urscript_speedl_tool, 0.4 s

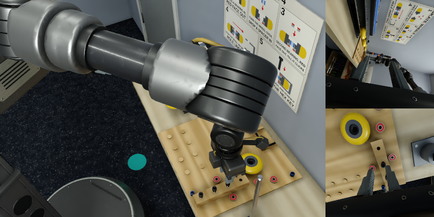R 77 781 436, 0 100 0, 29 1 -96, 27. L -297 722 875, 92 0 -40, 0 -100 -1, 46. Camera 1605, -10 74 66, 99 13 0

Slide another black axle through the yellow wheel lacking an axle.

speedl(in_tool([0.005, 0.020, 0.015, 0.00, 0.00, 0.00]), a=5) # right
rq_move(193) # right
speedl(in_tool([0.000, 0.000, 0.000, 0.00, 0.00, 0.00]), a=5) # left
rq_move(149) # left
